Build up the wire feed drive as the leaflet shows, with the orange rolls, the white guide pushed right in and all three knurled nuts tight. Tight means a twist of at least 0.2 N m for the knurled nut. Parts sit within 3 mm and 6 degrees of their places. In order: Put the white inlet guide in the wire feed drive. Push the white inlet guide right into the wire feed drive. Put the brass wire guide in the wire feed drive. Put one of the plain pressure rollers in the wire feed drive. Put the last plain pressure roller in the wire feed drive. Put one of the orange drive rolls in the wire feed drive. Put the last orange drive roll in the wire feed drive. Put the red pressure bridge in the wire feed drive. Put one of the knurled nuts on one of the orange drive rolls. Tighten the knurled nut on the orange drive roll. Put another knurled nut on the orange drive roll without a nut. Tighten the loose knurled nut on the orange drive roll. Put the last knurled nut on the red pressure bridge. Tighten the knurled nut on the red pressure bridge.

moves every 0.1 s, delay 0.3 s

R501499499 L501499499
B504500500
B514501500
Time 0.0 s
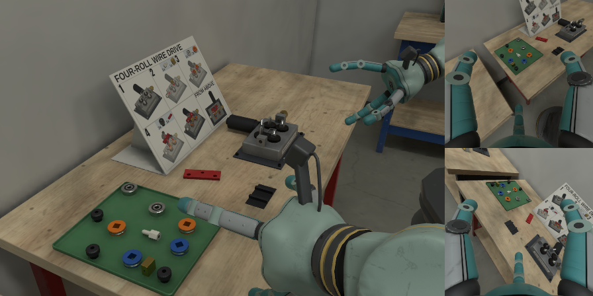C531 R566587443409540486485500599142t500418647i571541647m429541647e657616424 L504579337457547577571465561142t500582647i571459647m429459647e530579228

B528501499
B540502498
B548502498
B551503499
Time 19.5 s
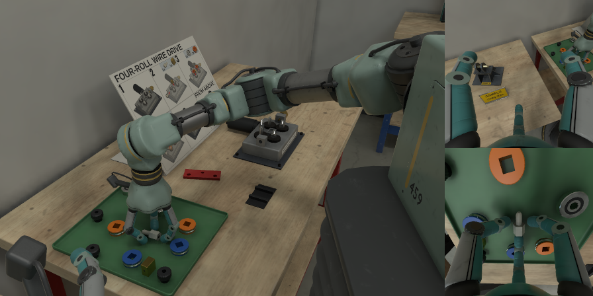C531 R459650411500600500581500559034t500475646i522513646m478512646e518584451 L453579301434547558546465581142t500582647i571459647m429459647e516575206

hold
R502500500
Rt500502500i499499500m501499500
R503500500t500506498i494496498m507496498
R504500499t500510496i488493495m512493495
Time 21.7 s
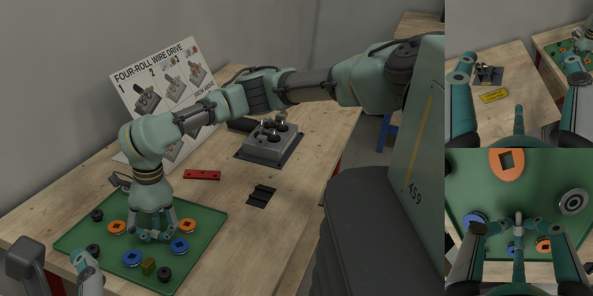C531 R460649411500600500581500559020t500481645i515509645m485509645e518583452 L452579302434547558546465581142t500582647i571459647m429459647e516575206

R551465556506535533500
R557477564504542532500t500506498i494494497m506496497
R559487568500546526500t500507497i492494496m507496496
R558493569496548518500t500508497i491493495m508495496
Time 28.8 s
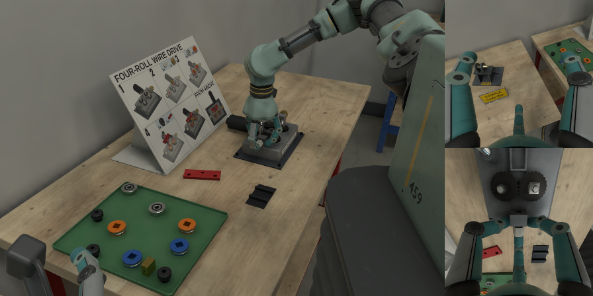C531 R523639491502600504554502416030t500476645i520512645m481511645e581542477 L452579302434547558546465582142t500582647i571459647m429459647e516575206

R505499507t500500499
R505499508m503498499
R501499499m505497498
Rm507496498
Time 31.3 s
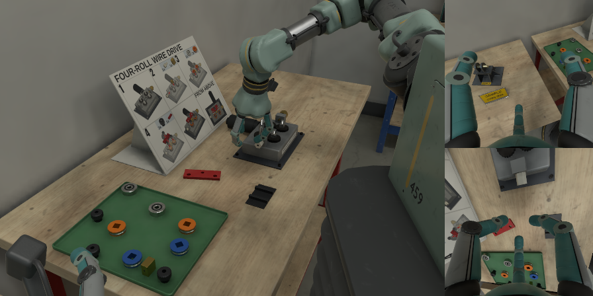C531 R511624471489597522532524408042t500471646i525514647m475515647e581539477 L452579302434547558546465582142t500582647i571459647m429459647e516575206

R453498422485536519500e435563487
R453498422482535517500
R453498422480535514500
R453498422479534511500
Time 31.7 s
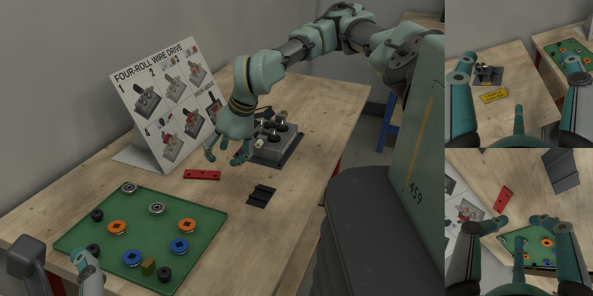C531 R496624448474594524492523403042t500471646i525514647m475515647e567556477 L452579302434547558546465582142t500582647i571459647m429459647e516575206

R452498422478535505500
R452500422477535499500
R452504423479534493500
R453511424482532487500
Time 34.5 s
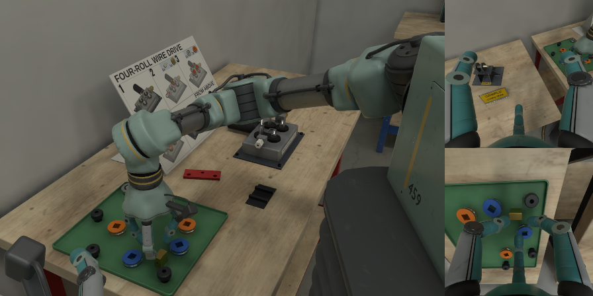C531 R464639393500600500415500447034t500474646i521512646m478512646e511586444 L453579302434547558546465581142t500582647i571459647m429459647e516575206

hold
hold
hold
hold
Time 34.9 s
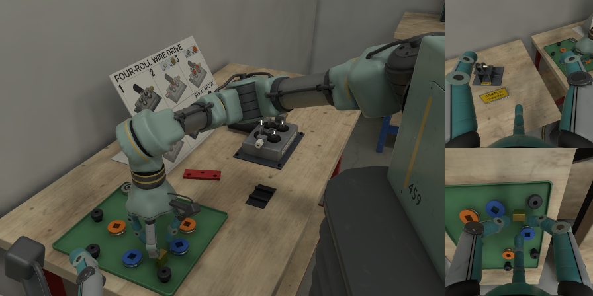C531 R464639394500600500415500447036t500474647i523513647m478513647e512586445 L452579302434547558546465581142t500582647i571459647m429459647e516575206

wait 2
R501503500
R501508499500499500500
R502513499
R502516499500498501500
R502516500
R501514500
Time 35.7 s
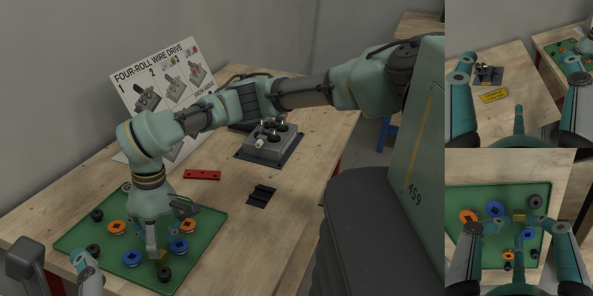C531 R464640394500600500415500447037t500473646i523513647m477513647e512586445 L452579302434547558546465581142t500582647i571459647m429459647e516575206

R501510500
R501506500500500500500t500504500i496498500m504497500
Ri495498500m505497500
Rt500505500i495497500
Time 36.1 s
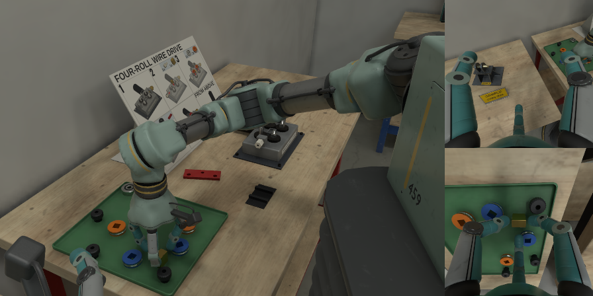C531 R464645393500600500416500446037t500473646i523513647m477513647e514589444 L452579302434547558546465581142t500582647i571459647m429459647e516575206

Rt500505500i495497500m505497500
Rt500499500i500499500m505497500
Rt500499500m505497500
Rm505497500
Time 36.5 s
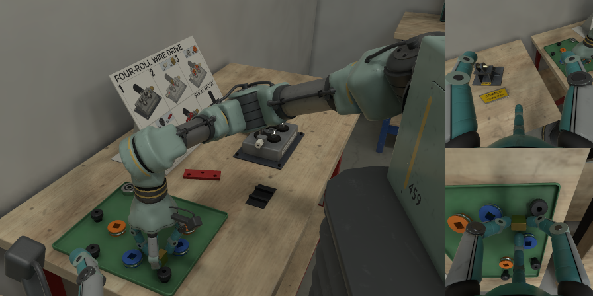C531 R464647393500600500416500446029t500477647i520512647m481511647e514591444 L452579302434547558546465581142t500582647i571459647m429459647e516575206

Rm505497500
Rm505497500
Rm505497500
Rm506497500
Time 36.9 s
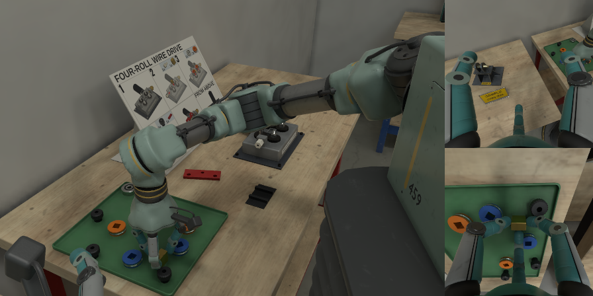C531 R464647393500600500416500446026t500476647i520511647m486508647e514591444 L452579302434547558546465581142t500582647i571459647m429459647e516575206

Rm506497499
Rt500505498i493496497m506496496
Rt500512495i484491492m513492490
Rt500517493i479488489m516490487
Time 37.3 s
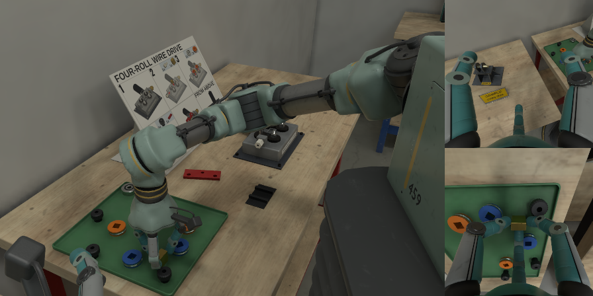C531 R464647393500600500416500446022t500476647i520511647m492505648e514591444 L452579302434547558546465581142t500582647i571459647m429459647e516575206

R501497500m515492488
R501490500m515492489
R501480500t500516493i482487489
R502465502500502502500i482486489
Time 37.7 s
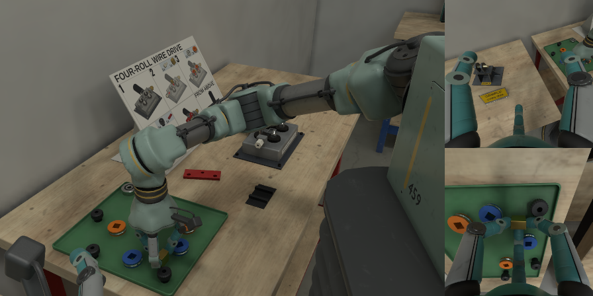C531 R464647393500600500416500446015t500478646i517511646m496502645e514591444 L452579302434547558546465581142t500582647i571459647m429459647e516575206

R505453507501506505500t500516492i481486488m516492489e498473514
R514445521501513509500t500517492i480485487m517491488e512469528
R525445537501521514500t500519490i478483484m519490485e530466542
R535455553501532516500t500520489i477482483m520489484e548467552
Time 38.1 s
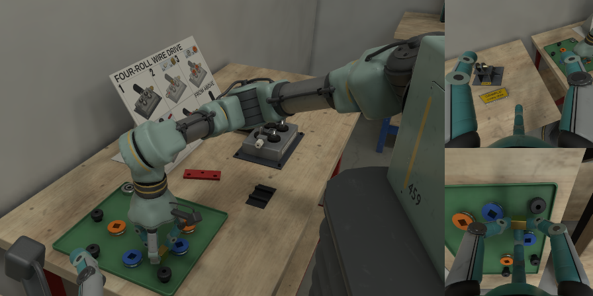C531 R464643393500600500416500446014t500479646i517511646m496502645e513588445 L452579302434547558546465581142t500582647i571459647m429459647e516575206

R543468565500542517500e564470555
R546481571498552516500t500520490m519489485
R548490574496559516500
R548495574494563516500
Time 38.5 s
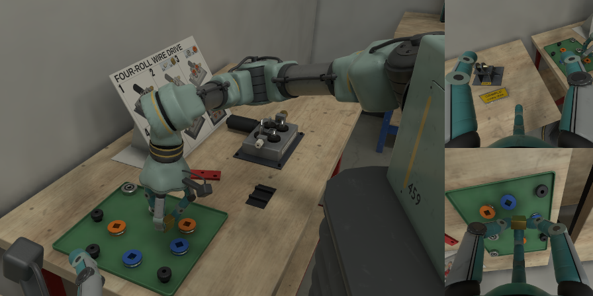C531 R469628402488599503408490462014t500479646i516511646m496502644e520578456 L452579301434547558546465581142t500582647i571459647m429459647e516574206

R548497574494564516500
R547497574493564515500
R547498574492564515500i477481484m519490486
R547498575491564516500
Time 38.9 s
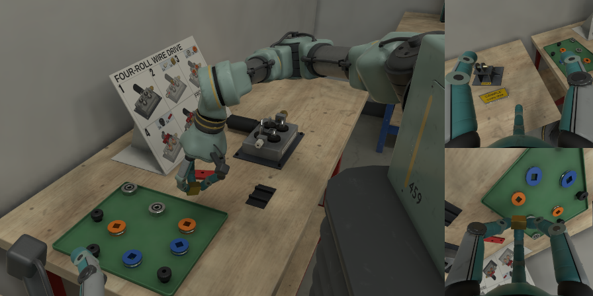C531 R483623424475596511405473518014t500479645i516511646m497502644e544569471 L453579302434547558546465581142t500582647i571459647m429459647e516575206

R547498575491564517500
R547498575490563517500i477480483m518490486
R547497575488563516500
R547497575485563514500e549457490
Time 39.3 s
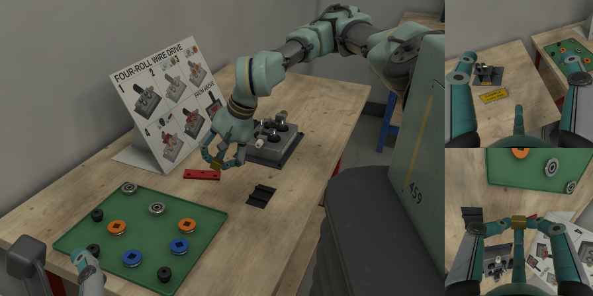C531 R497623447471593522443464574014t500479645i517511646m497502644e568554478 L453579302434547558546465581142t500582647i571459647m429459647e516575206

R547497576481563511500e542463488
R546497577477561507500e534472489
R547498578474557503500m517491487e524479491
R546498578473549500500e513490495
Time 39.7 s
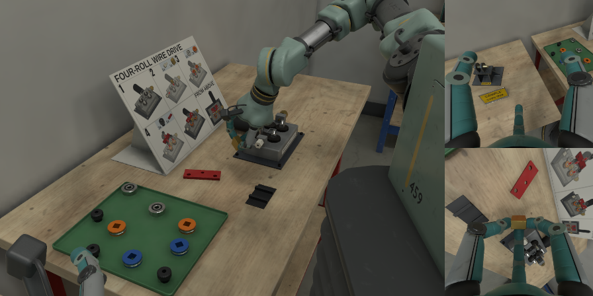C531 R511623470473591530507470595014t500479646i517511646m497502644e585537476 L453579302434547558546465581142t500582647i571459647m429459647e516575206

R543500576474541498500t500521489i477479482e503503500
R536508565480530499500e496511503
R529518550488521500500
R519525530495512501500
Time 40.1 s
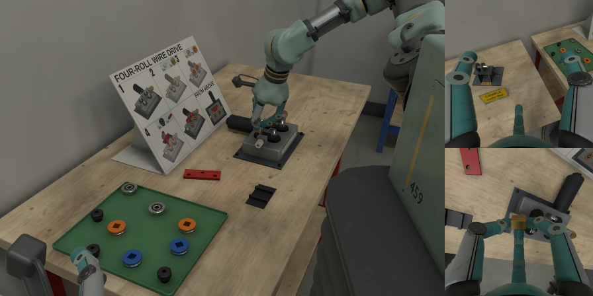C531 R526624493485597519563494577014t500479646i517511646m497502644e594530473 L453579302434547558546465581142t500582647i571459647m429459647e516575206

R511525515m516491488
R505518505
hold
hold
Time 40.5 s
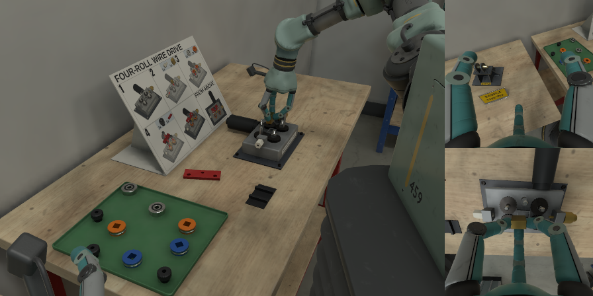C531 R535628511489599505582506557013t500479645i517510646m497502644e593533474 L452579302434547558546465582142t500582647i571459647m429459647e516575206

Ri477478482m516492489
hold
hold
hold
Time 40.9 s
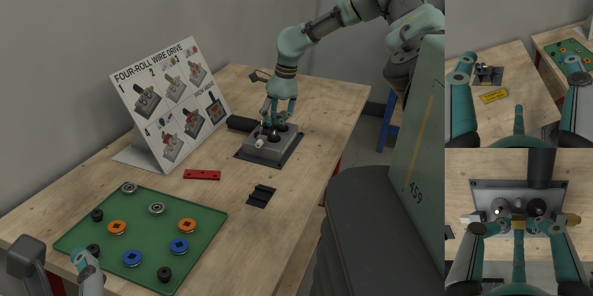C531 R536633512489599506583506556013t500479645i517510646m497502644e591536475 L452579302434547558546465582142t500582647i571459647m429459647e516575206

Rm515492490
R501497498
hold
hold
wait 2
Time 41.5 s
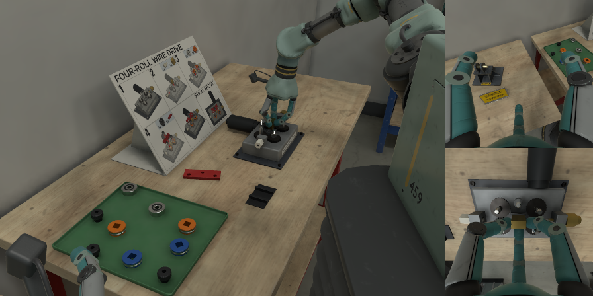C531 R536633512489599506583506556014t500479646i517510646m497502645e591536475 L452579302434547558546465582142t500582647i571459647m429459647e516575206

Rm514493491
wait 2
Ri477477481
hold
R501499499500500501500
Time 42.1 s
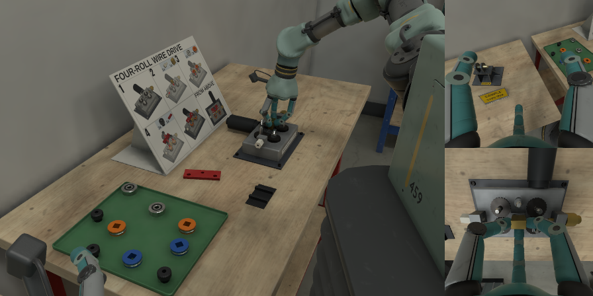C531 R536633512489599506583506556014t500479646i517510646m497502645e591535475 L452579302434547558546465582142t500582647i571459647m429459647e516575206

R502500498500501502500
R502501497501501503500m513493492
R502503497
R502504498
R501505499
R501506499
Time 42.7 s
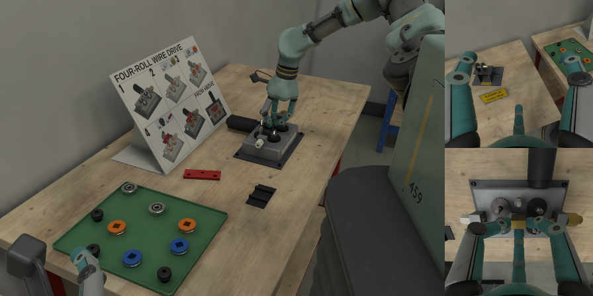C531 R537634512488599506583507555014t500479646i517510646m497502645e591535475 L452579302434547558546465582142t500582647i571459647m429459647e516575206

R501506499
R501506499
R501498499
Rt500522488i477477481m512494492
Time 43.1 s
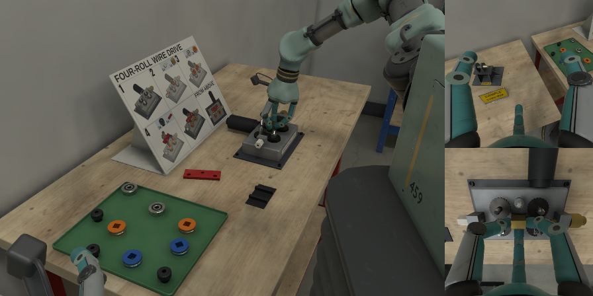C531 R537636512487599507583508555014t500479646i517510646m497502645e591536475 L452579302434547558546465582142t500582647i571459647m429459647e516575206

hold
hold
hold
hold
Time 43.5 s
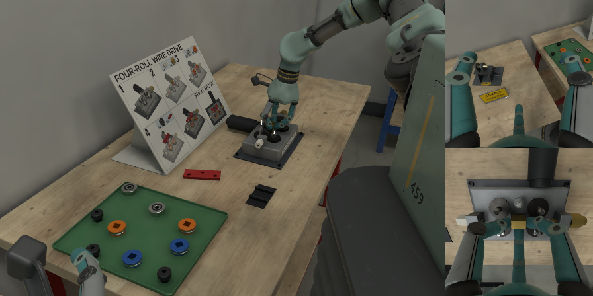C531 R537636512487599507583508555014t500479645i517510646m497502645e591536475 L453579302434547558546465582142t500582647i571459647m429459647e516575206

hold
R501497499m511494492
R501497499499500498500
R501497499498500496500
R501497499498500495500
hold
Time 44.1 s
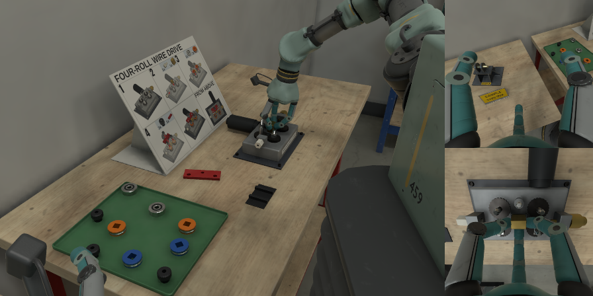C531 R537636512487599507583507555014t500479645i517510646m497502645e591536475 L452579302434547558546465582142t500582647i571459647m429459647e516575206

hold
hold
Ri477476480m511494493
hold
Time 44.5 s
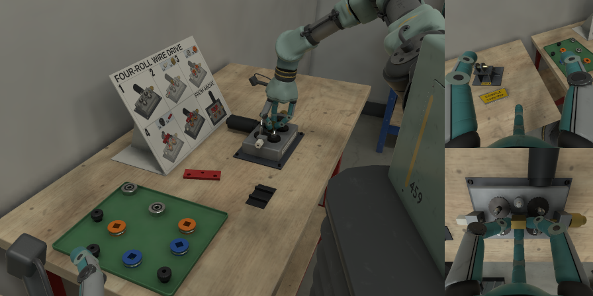C531 R537636512491599505583505555014t500479645i517510646m497502645e590536475 L452579302434547558546465582142t500582647i571459647m429459647e516575206

hold
R500499499
R500500499
R501501499
R501502499
R501502499
R501502499
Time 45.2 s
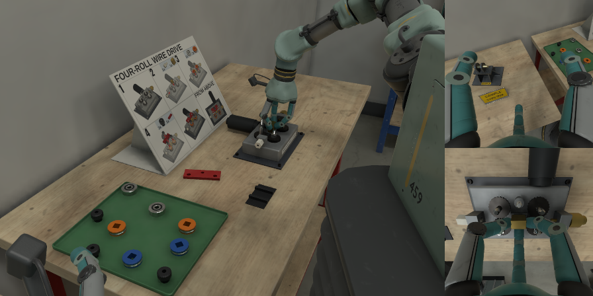C531 R537636512491600505583505555014t500479645i517510646m497502645e589537475 L452579302434547558546465582142t500582647i571459647m429459647e516575206

R501501499
R501501499
R501501499
R501501499
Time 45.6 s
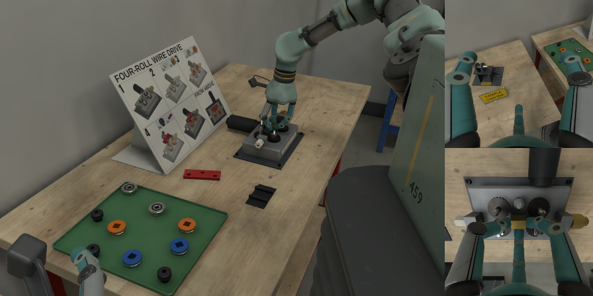C531 R537637512492600505583505555014t500479645i517510646m497502645e589537476 L452579302434547558546465582142t500582647i571459647m429459647e516575206

R501502499
hold
R501501499
R501500499
R501499499
